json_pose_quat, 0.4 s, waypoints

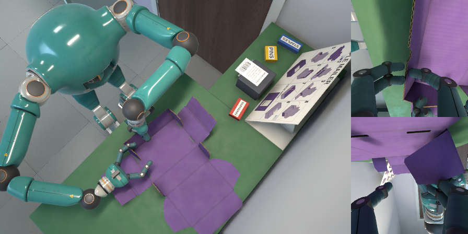R 540 -111 88, 1 99 -14, -100 1 4, 74, tips 0 -45 146, 12 46 146, -12 44 146. L 465 -52 52, 0 -8 -100, 100 -2 1, 7, tips 0 8 129, 12 -17 130, -12 -15 121. Base. Camera 817 -140 1159, -26 20 -95, 70 71 -4
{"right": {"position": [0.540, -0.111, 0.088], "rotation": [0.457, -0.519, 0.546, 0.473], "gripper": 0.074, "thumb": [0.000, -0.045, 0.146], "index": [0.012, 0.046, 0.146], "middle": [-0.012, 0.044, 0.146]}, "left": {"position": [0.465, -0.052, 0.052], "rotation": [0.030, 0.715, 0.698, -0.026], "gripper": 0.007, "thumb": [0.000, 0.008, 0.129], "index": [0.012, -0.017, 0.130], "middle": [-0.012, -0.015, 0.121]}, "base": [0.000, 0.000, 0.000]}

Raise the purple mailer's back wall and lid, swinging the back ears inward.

{"right": {"position": [0.547, -0.114, 0.089], "rotation": [0.449, -0.507, 0.567, 0.469], "gripper": 0.065, "index": [0.012, 0.030, 0.146]}, "left": {"position": [0.469, -0.052, 0.040], "rotation": [0.024, 0.714, 0.699, -0.024], "gripper": 0.008, "thumb": [0.000, 0.006, 0.128], "index": [0.012, -0.016, 0.130], "middle": [-0.012, -0.020, 0.130]}}
